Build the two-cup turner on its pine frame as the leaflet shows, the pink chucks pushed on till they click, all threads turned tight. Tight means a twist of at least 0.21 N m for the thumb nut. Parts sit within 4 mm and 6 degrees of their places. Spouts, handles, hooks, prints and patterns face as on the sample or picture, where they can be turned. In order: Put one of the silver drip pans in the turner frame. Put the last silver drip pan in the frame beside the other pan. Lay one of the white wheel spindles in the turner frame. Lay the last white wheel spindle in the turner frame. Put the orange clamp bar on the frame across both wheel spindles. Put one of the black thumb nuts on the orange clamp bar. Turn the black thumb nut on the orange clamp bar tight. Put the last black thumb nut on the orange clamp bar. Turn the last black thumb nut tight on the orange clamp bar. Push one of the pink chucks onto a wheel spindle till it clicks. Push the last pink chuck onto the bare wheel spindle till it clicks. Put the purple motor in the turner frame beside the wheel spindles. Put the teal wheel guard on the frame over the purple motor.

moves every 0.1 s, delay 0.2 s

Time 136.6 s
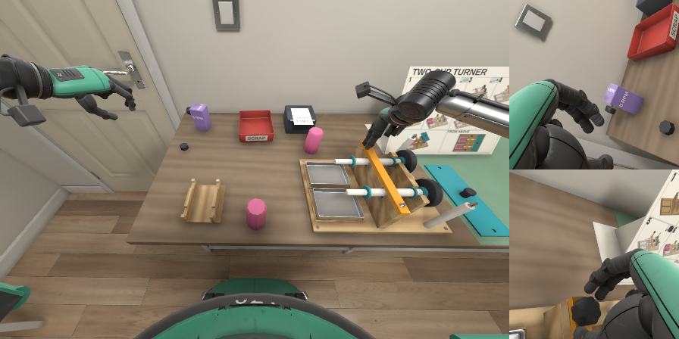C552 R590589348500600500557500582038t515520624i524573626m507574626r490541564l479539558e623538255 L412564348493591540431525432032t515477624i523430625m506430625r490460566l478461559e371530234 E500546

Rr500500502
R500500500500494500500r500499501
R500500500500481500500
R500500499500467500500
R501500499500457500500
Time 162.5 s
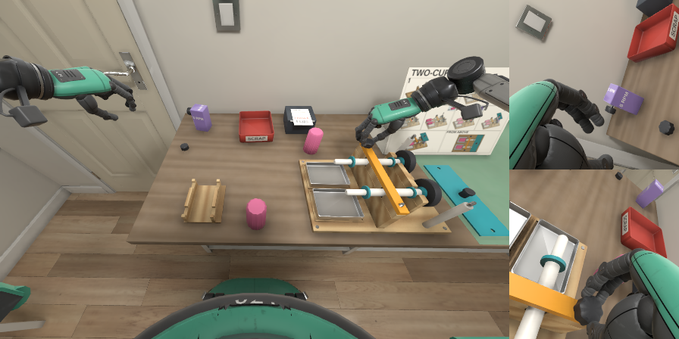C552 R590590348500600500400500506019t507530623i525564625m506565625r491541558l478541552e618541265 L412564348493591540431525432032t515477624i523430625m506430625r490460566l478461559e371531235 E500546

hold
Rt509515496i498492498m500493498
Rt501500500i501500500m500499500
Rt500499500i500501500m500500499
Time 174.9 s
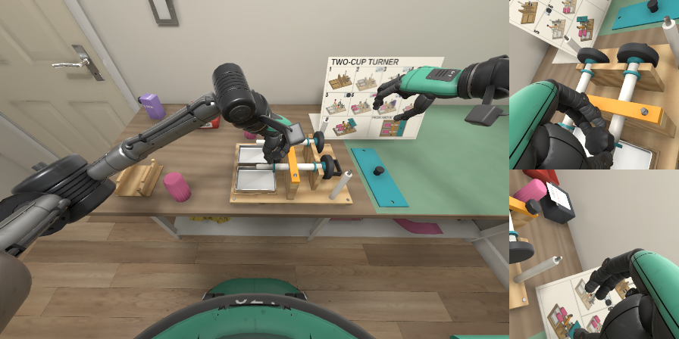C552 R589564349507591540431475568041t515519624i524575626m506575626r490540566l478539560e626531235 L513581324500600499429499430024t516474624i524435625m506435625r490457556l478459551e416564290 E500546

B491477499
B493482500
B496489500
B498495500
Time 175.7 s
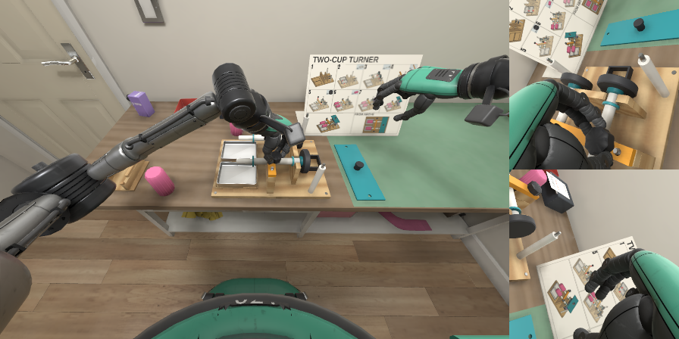C552 R589564349507591540431475568041t515519624i524575626m506575626r490540566l478539560e628531234 L513581323500600499429499430024t516474624i524435625m506435625r490457556l478459551e419564289 E500546

hold
L500502500
L498505500
L498510499
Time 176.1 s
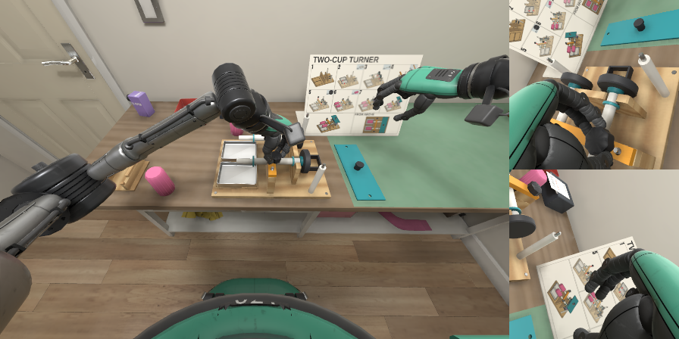C552 R589564349507591540431475568041t515519624i524575626m506575626r490540566l478539560e628531235 L513581324500600499429499430024t516474624i524435625m506435625r490457556l478459551e419564289 E500546

L498514499
L499514499
L499510500
L499505500t500487497m500506498
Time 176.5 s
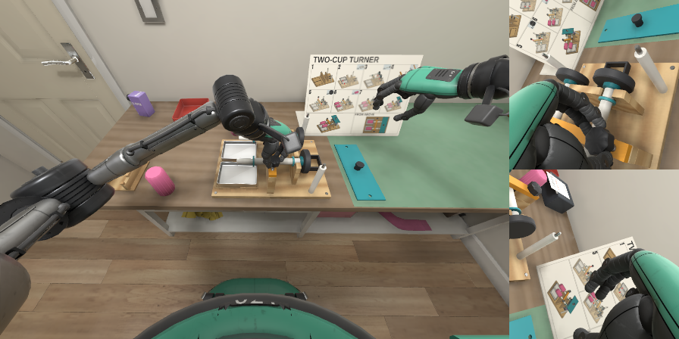C552 R589564349507591540431475568041t515519624i524575626m506575626r490540566l478539560e628531235 L513585323500600499429499430024t516474624i524435625m506435625r490457556l478459551e418566288 E500546

hold
hold
hold
L500500500500499500500
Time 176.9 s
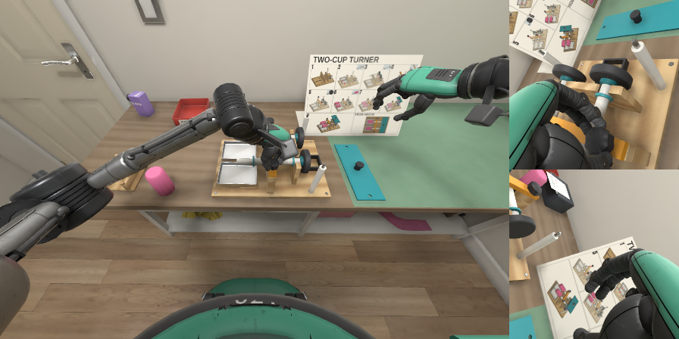C552 R589564349507591540431475568041t515519624i524575626m506575626r490540566l478539560e628531235 L512588323500600499429499430024t515474624i524435625m506434625r490457556l478459551e417567287 E500546

L500501500500497500500
L500502500500496499500
L500504500500496499500
L500505501500497500500
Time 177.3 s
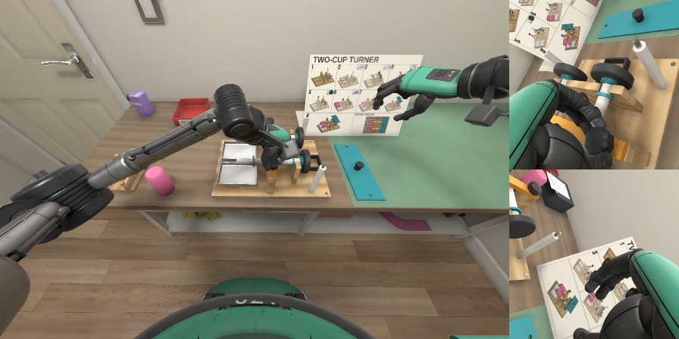C552 R589564349507591540431475568041t515519624i524575626m506575626r490540566l478539560e628531235 L512588323500600499431499428024t515474624i524435625m506434625r490457556l478459551e417567287 E500546

L500506500
L500505500
hold
hold
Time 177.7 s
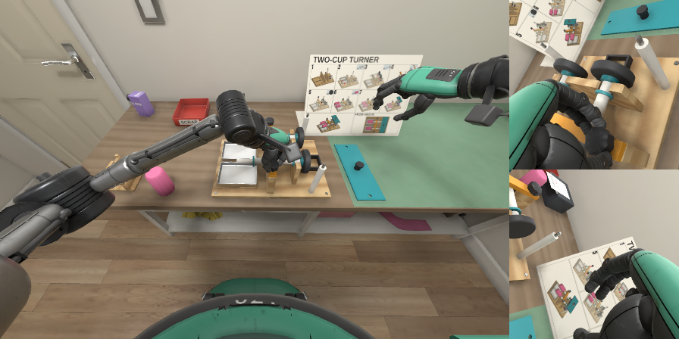C552 R589564349507591540431475568041t515519624i524575626m506575626r490540566l478539560e628531235 L512590323500600499433500425024t515473624i524435625m506434625r490457556l478459551e417568286 E500546

L500501500500513500500t502486496i499506498
L500501500500527500500
L499501500500541500500
L499500501499550500500
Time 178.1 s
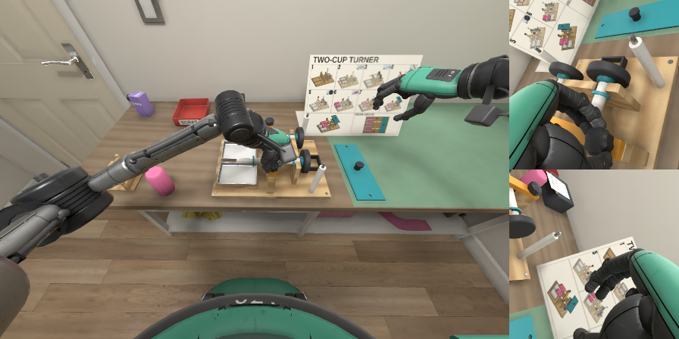C552 R589564349507591540431475568041t515519624i524575626m506575626r490540566l478539560e628531235 L512590324500600499425500434024t515473624i524435625m506434625r490457556l478459551e417568286 E500546

L499500501499554499500
L500500501500555499500i498508498m500507498
L500500501500555499500
L500500501500554499500
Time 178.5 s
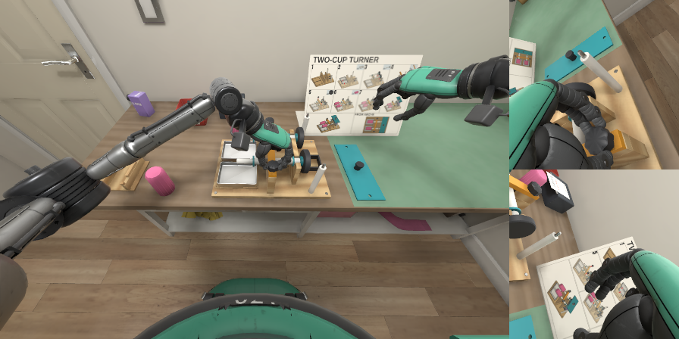C552 R589564349507591540431475568041t515519624i524575626m506575626r490540566l478539560e628531235 L512590324500600499400500496024t517473624i524435625m506434625r490457556l478459551e416565288 E500546

L500499501500547499500
L500499500500537499500t499490497i499506498m500505498
L500499500500522500500t499497499i500502499m500502499
Lt500501500i500499500m500499500
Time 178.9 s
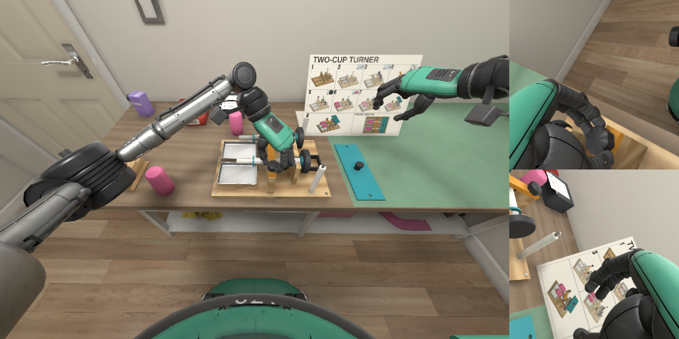C552 R589564349507591540431475568041t515519624i524575626m506575626r490540566l478539560e628531235 L512590324500600499420501561024t517473624i523434625m506434625r490457556l478459551e429561294 E500546

Lt500501500i500499500m500498500
Lt500502500i500498500m500498500
Lt500502500i500498500m500498500
L500500500t499504500i500495500m500495500r500501501l500501501
Lm500495500r500501502l500501504
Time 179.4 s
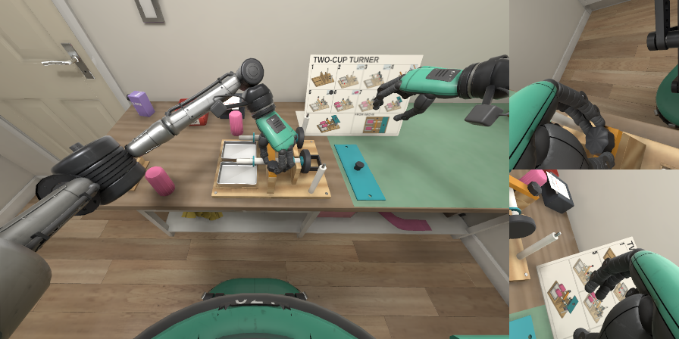C552 R589564349507591540431475568041t515519624i524575626m506575626r490540566l478539560e628531235 L512590324500600499429501570028t517475624i524432625m506432625r490457556l478459551e434559295 E500546

Lt498503500r500502506l500501503
Lr500501504l501501506
Li500499500r500503504
Lr500502503l501501504
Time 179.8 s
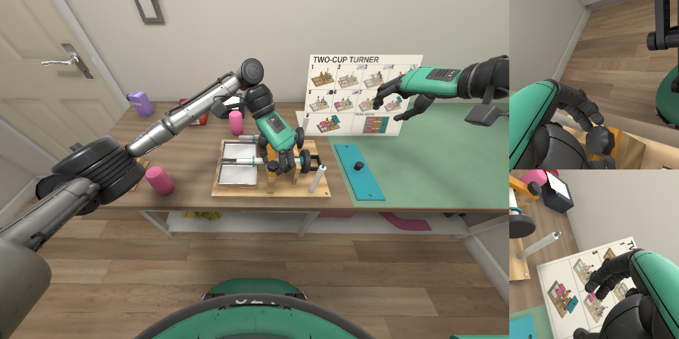C552 R589564349507591540431475568041t515519624i524575626m506575626r490540566l478539560e628531235 L512590324500600499429501570037t516479624i524427625m506427625r490459560l478460554e433559295 E500546

Lr500501503l500500502
hold
Ll500500501
L500500500500498500500r500499502
L499500500500487500500
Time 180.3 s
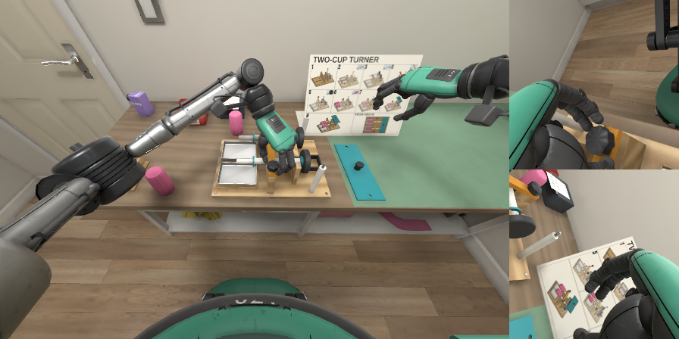C552 R589564349507591540431475568041t515519624i524575626m506575626r490540566l478539560e628531235 L512590324500600499429501570038t515479624i524427625m506427625r490461564l478461559e433559295 E500546

L499500500500473500500
L499499499500458500500
L499499499500448500500
L499499499500443500500
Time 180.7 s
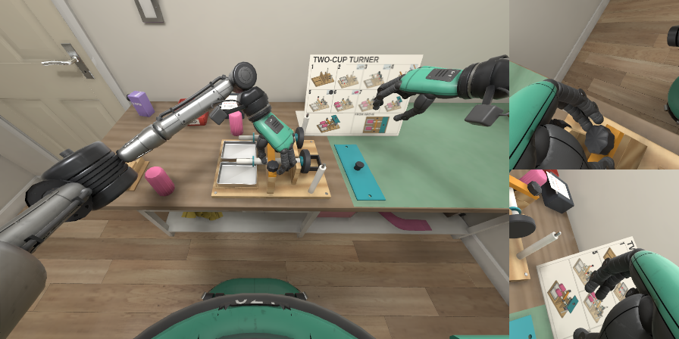C552 R589564349507591540431475568041t515519624i524575626m506575626r490540566l478539560e628531235 L512590324500600499413500550038t515480624i524427625m506427625r490460566l478461560e429561294 E500546

L500500498500442500500
L501500498500442500500
L501499499500442499500
L501499500500442500500
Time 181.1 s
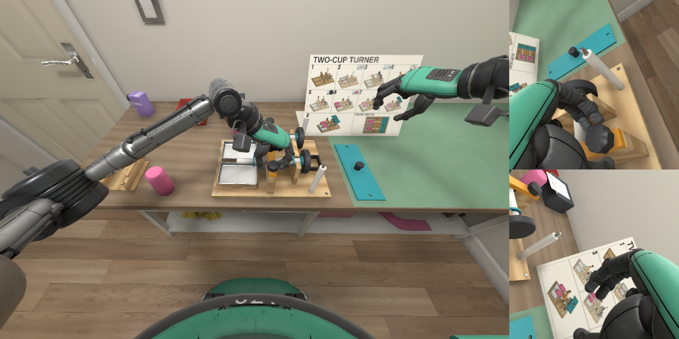C552 R589564349507591540431475568041t515519624i524575626m506575626r490540566l478539560e628531235 L512590324500600499404499473038t515480624i524427625m506427625r490460566l478461560e416565287 E500546

L501499500500442500500
L501500500500442500500
L501500500500443501500e543506511
L501500499500449501500
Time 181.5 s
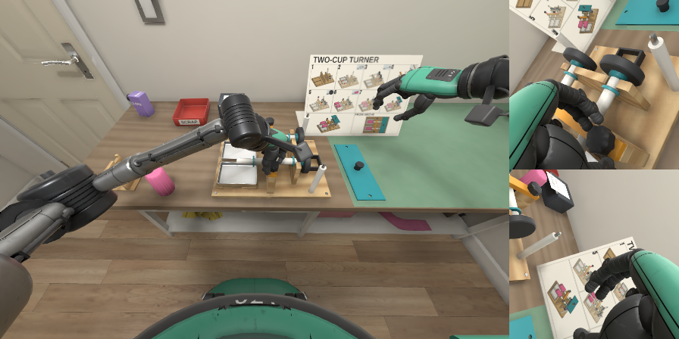C552 R589564349507591540431475568041t515519624i524575626m506575626r490540566l478539560e628531235 L512590324501600499453500411038t515480624i524427625m506427625r490460566l478461560e419568287 E500546

L501499499499457502500e536489514
L501500499499462501500t500499500i500502500m500502500e524458525
L500500500499464502500t500496500i500505500m500505500e518432531
L498500501500465501500e519430524
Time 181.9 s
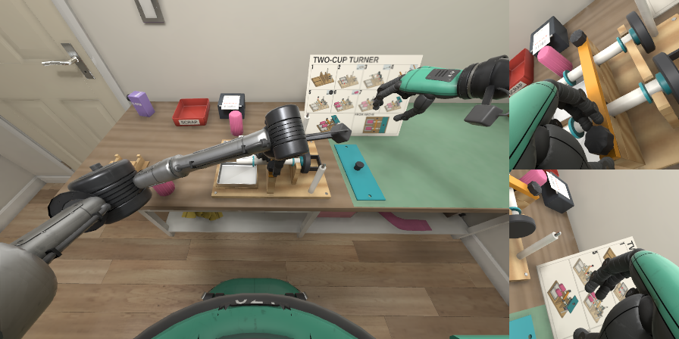C552 R589564349507591540431475568041t515519624i524575626m506575626r490540566l478539560e628531235 L513590323501600499519499402038t515480624i524427625m506427625r490460566l478461560e434569291 E500546

L498498501500476501500i500505500m500505500e515455512
L499498500499491500500t500497501i500505500m500505500
L500500499499511500500i500505500m500505500e491489501
L499500500500527500500t500497500i500501500m500499500
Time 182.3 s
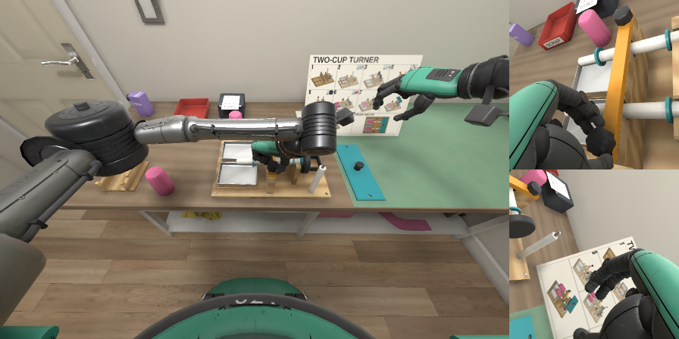C552 R589564349507591540431475568041t515519624i524575626m506575626r490540566l478539560e628531235 L512590324500600500556500417029t515476624i524432625m506432625r490460566l478461560e441545300 E500546

L500500500500542500500m500499500e463486497
L500500499500551500500t500494499i499504499m500503499l500500499
L500499499500556500500t500489497i499508498m500507498r500500497l501500497
L499499500500558499500t500484496i499510498m500510497e450494484
